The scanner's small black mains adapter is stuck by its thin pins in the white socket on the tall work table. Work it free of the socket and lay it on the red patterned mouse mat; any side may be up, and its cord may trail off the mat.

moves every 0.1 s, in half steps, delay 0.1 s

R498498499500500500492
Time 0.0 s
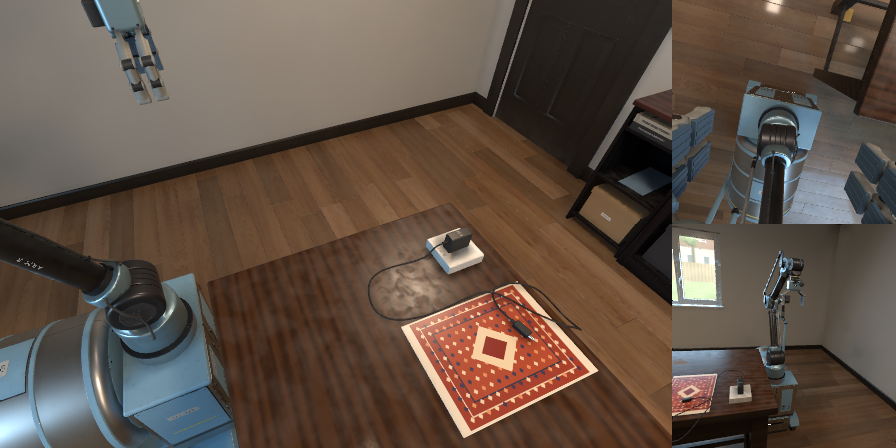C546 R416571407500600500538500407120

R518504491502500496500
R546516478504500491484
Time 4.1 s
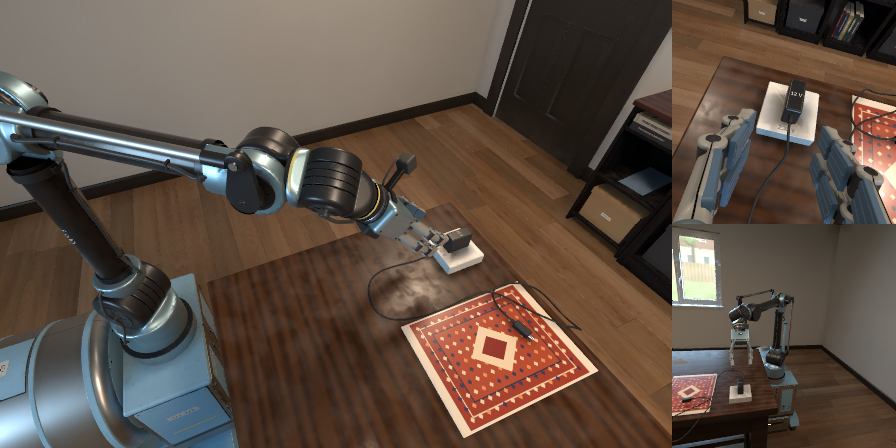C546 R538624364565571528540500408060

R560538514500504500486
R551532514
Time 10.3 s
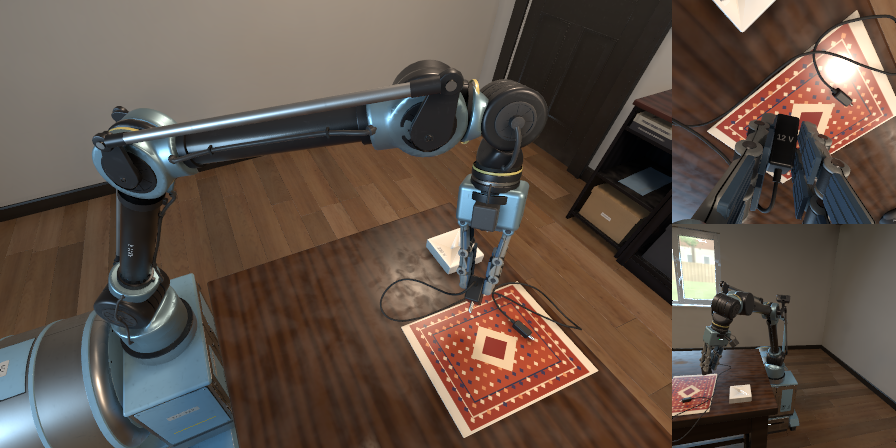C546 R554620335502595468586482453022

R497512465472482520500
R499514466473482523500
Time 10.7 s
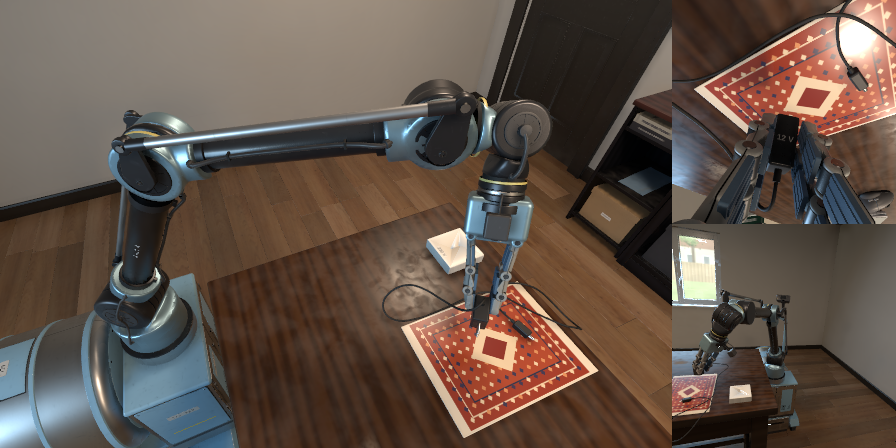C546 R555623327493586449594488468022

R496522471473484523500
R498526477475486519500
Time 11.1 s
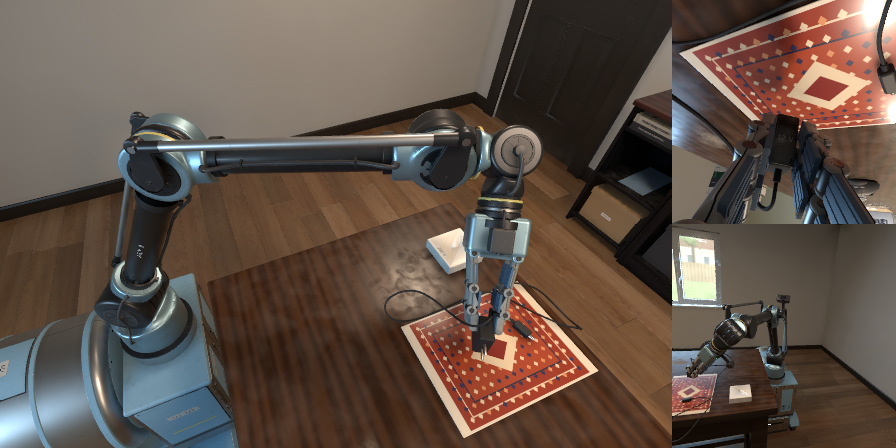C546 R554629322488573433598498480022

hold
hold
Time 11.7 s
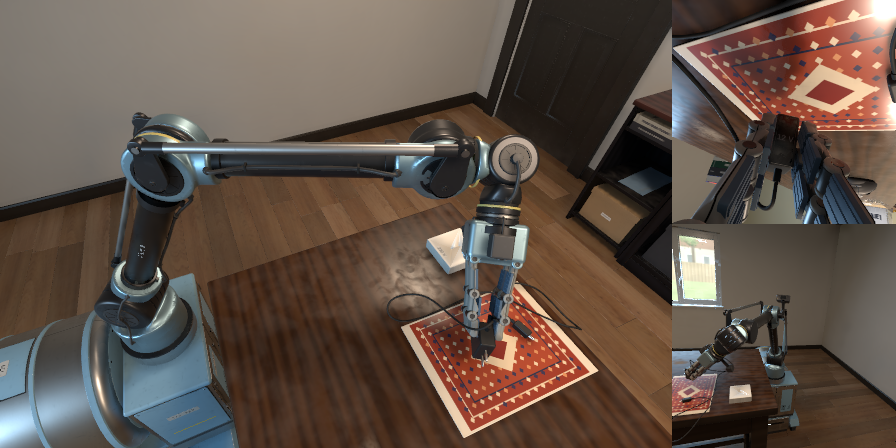C546 R555631321487571431598500481022

hold
hold
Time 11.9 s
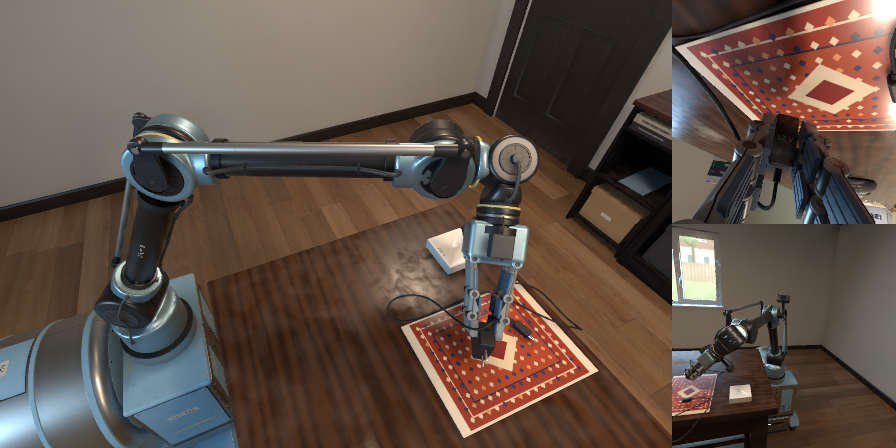C546 R555631321487571431598500481022

hold
hold
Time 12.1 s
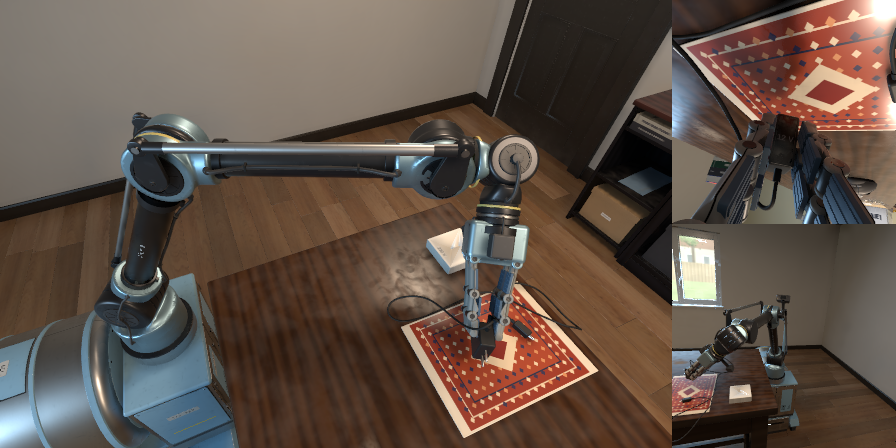C546 R555631321487571431598500481022

hold
hold
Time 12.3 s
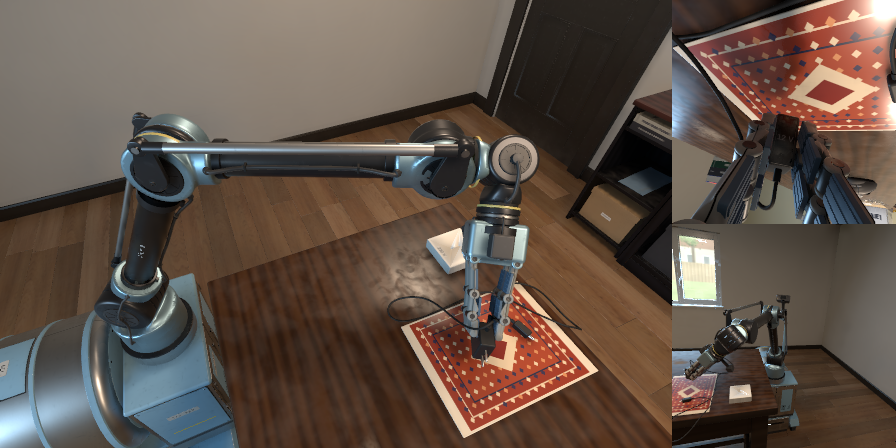C546 R555631321487571431598500481022

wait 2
R499512497
R499528497500498500500
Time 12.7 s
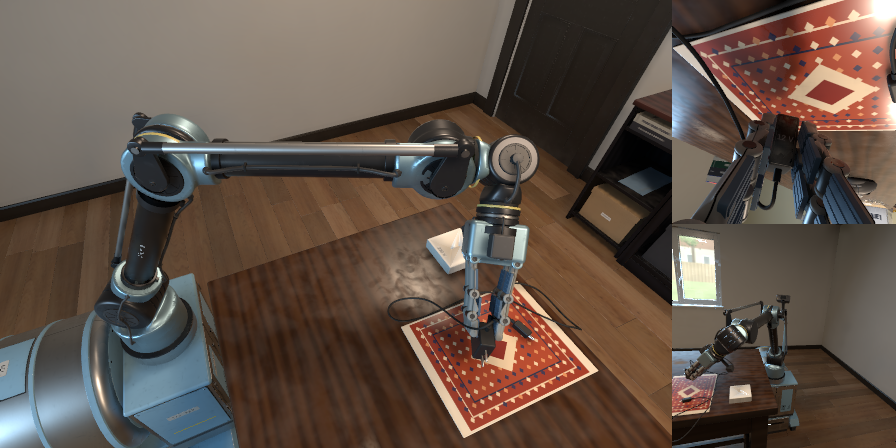C546 R555631321487571431598500481022

R498532499
R496526500
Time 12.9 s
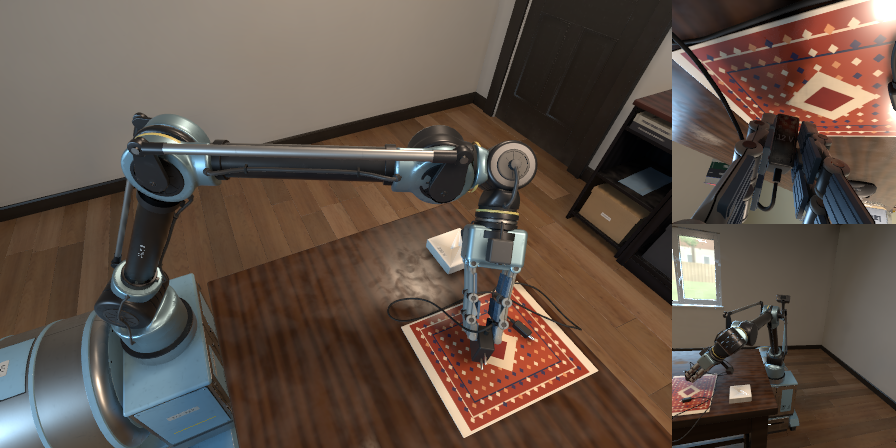C546 R555635320487571430598500482022

R498520499501500498500
R498514499
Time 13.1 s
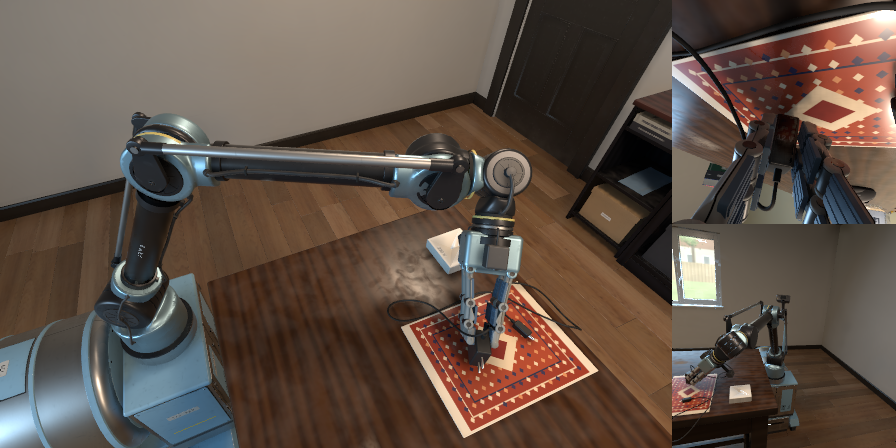C546 R554638321487571430598500482022

R498506499
R498504499
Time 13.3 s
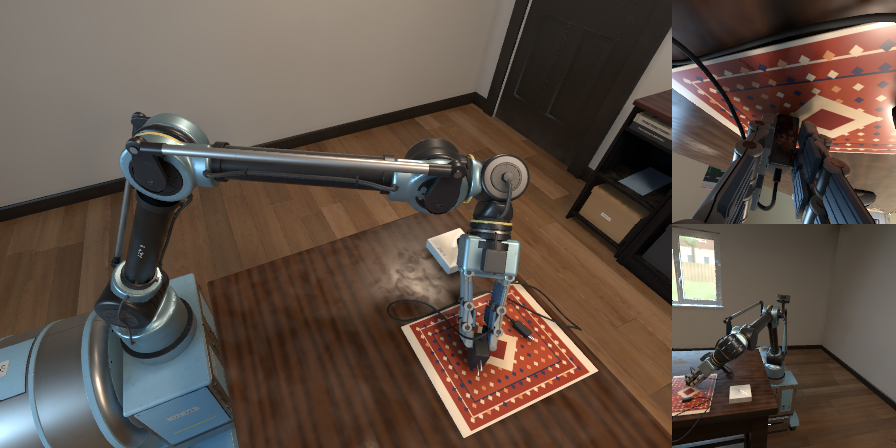C546 R555639321488571430598499482022

hold
hold
R498506499502500501513
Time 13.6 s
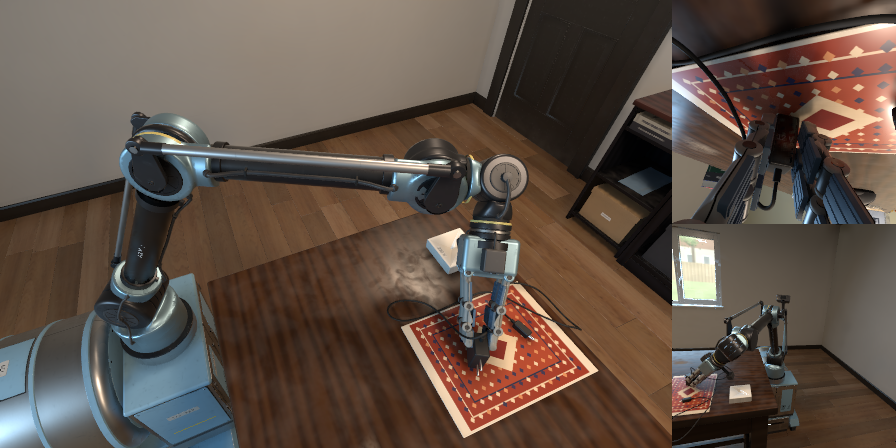C546 R555639321488570430598499482022

hold
hold
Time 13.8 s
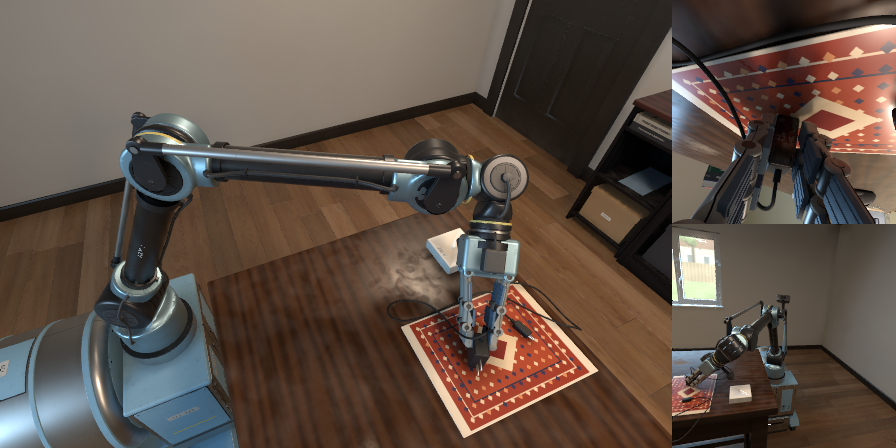C546 R555640321488571430598500483029

hold
R498490504
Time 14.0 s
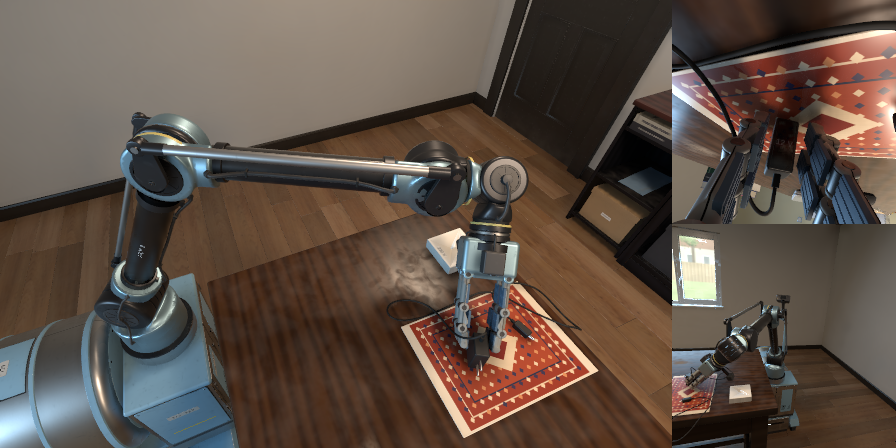C546 R555641321488571431598500483036

R500480513
R503466526501500498500
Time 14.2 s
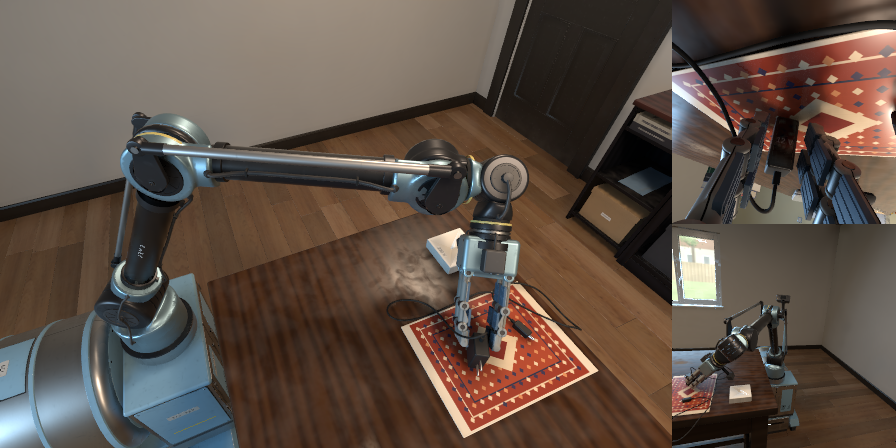C546 R555639321488571431598500482036

R507452537503500499500
R507438541507500499500
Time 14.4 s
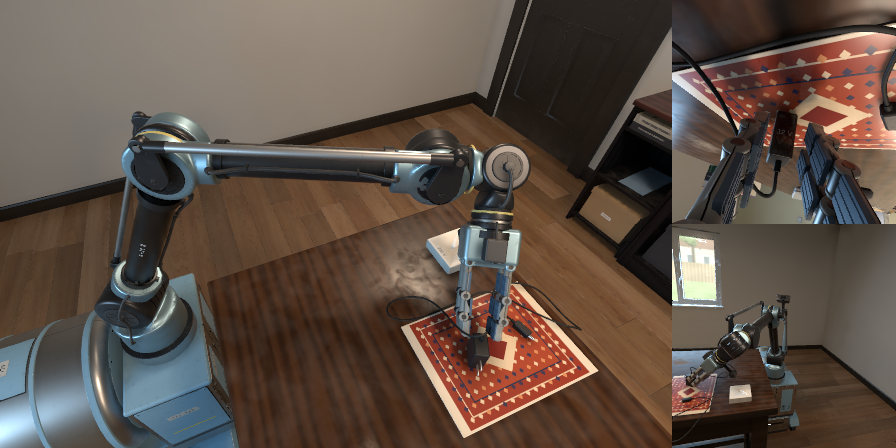C546 R555635325488571431598500482036

R505430540511500496500
R501422534515500496519
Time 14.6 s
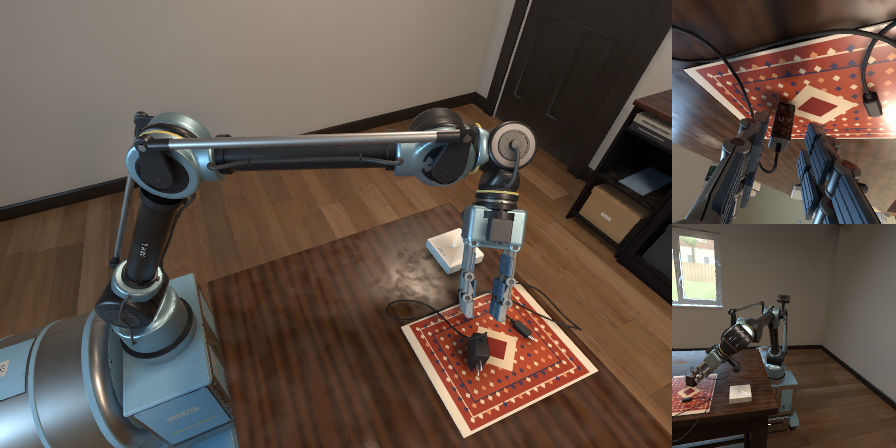C546 R556628330488574433598500482036

R502420528520500496500
R502426519521500497533
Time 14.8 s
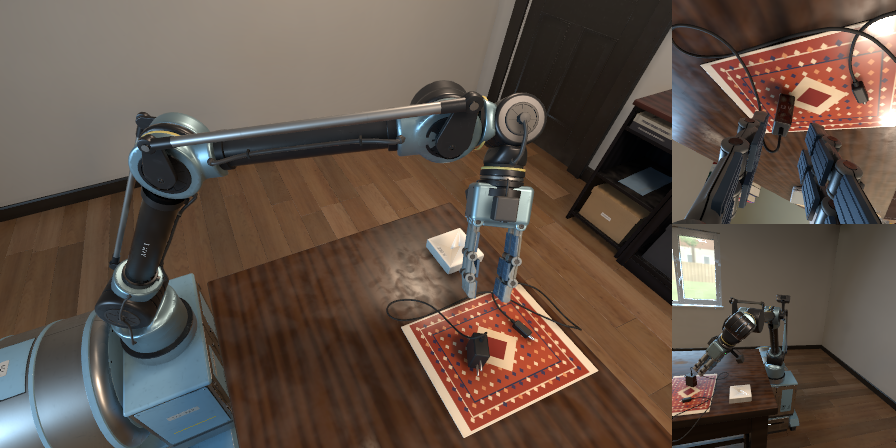C546 R557620333489578438598500482045

R499440511520500496500
R498460504513500497500
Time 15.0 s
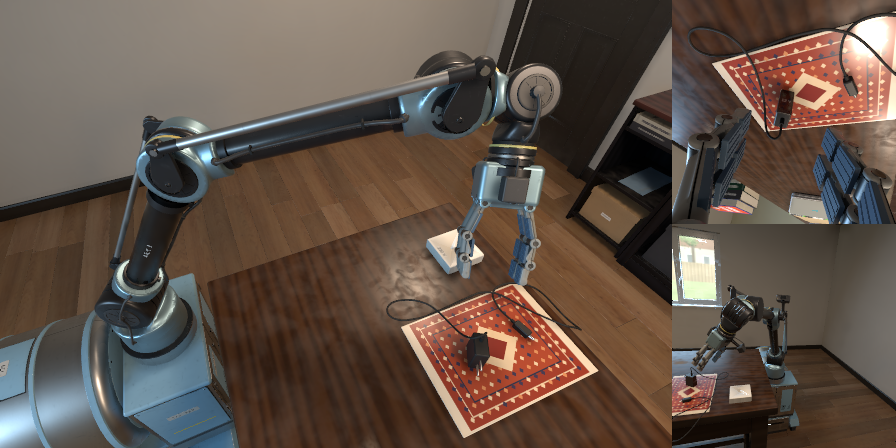C546 R557612336490583445598500482071

R496480498505500498500
R498496499
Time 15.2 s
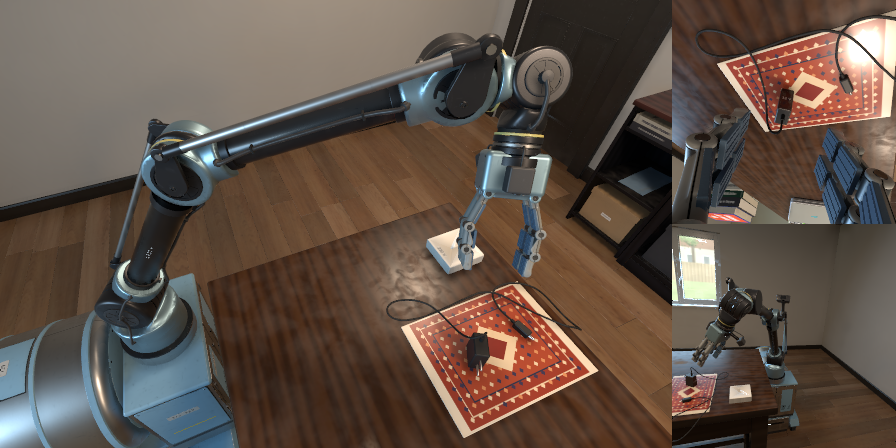C546 R557609336491585448598500482070

hold
hold
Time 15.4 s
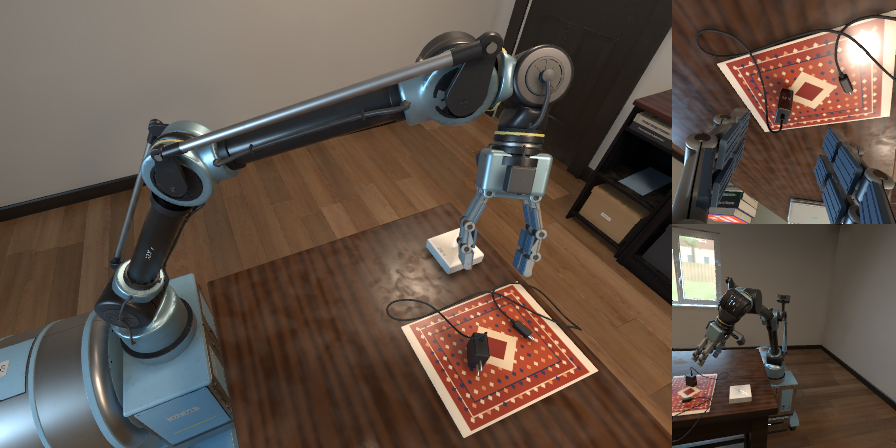C546 R557609336491585448598500482070

hold
hold
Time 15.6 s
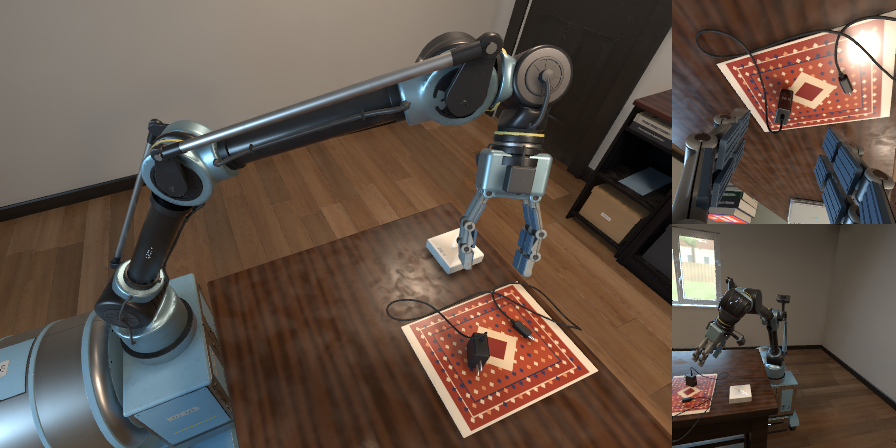C546 R557609336491585448598500482070

hold
hold
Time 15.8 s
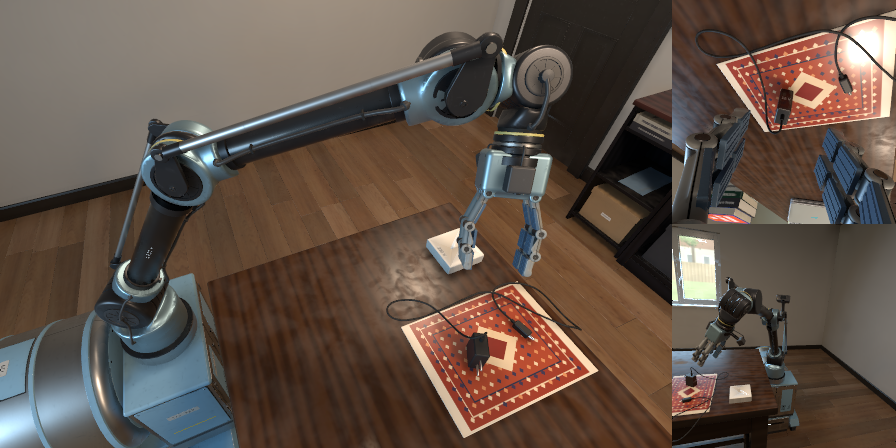C546 R557609336491585448598500482070

hold
hold
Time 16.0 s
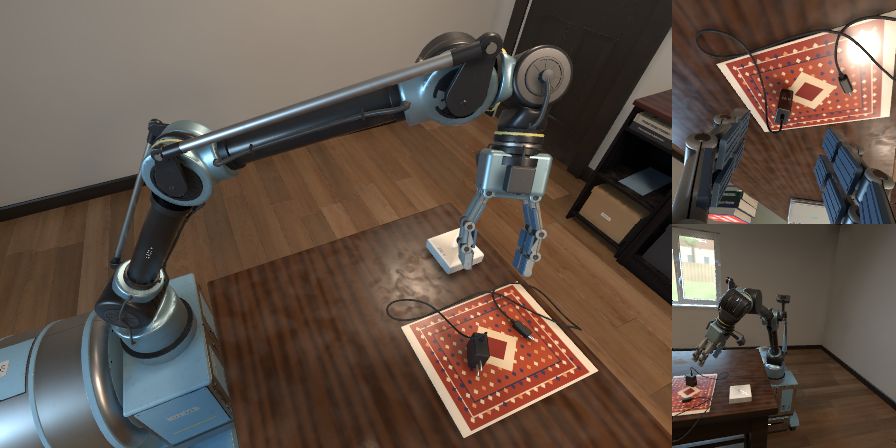C546 R557609336491585448598500482070

hold
hold
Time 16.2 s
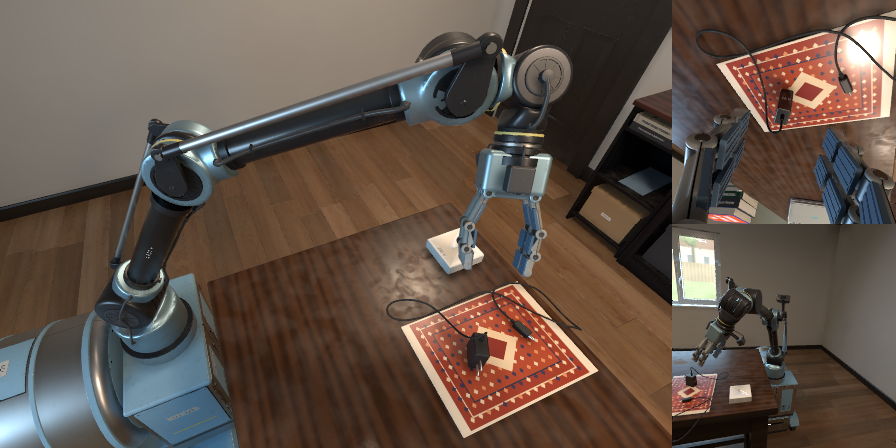C546 R557609336491585448598500482070

done
